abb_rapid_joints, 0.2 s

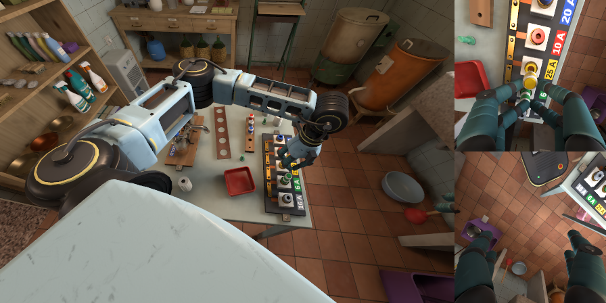R joints 112 77 -90 117 105 -107 -25, 388 -322 254, 0 0 -100, 38 93 0, 112, tips 19 -66 131, 19 66 131, -19 66 131, -19 -66 131. L joints 86 18 -90 96 -94 90 29, 431 3 102, 0 1 -100, 65 -76 -1, 15, tips 18 15 130, 19 -16 131, -19 -8 128, -19 7 127. Torso joints 710. Base. Head 35 57. Camera 111 38 547, 44 31 -84, 57 -82 0
T_ROB_R: MoveAbsJ [111.7,76.8,-89.7,117.4,104.5,-106.6,-25.1], vmax, fine, tool0;
T_ROB_R: g_MoveTo 111.7;
T_ROB_R: Set_thumb [18.6,-65.9,131.2];
T_ROB_R: Set_index [18.6,65.7,131.2];
T_ROB_R: Set_middle [-18.6,65.7,131.2];
T_ROB_R: Set_ring [-18.6,-65.7,131.2];
T_ROB_L: MoveAbsJ [86.0,18.3,-90.0,96.5,-94.1,89.5,28.5], vmax, fine, tool0;
T_ROB_L: g_MoveTo 15.3;
T_ROB_L: Set_thumb [18.5,15.4,130.4];
T_ROB_L: Set_index [18.6,-16.1,130.9];
T_ROB_L: Set_middle [-18.6,-7.8,127.7];
T_ROB_L: Set_ring [-18.6,6.5,127.5];
Set_torso [710.5];
Set_base [0.0,0.0,0.0];
Set_head [35.0,57.0];

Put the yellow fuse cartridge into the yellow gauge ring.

T_ROB_L: MoveAbsJ [85.8,18.0,-90.1,96.4,-94.3,89.2,28.7], vmax, fine, tool0;
T_ROB_L: g_MoveTo 0.1;
T_ROB_L: Set_thumb [18.5,11.4,129.4];
T_ROB_L: Set_index [18.6,-7.9,127.8];
T_ROB_L: Set_middle [-18.6,-9.8,128.7];
T_ROB_L: Set_ring [-18.6,8.5,128.5];
Set_base [-0.2,0.1,0.0];
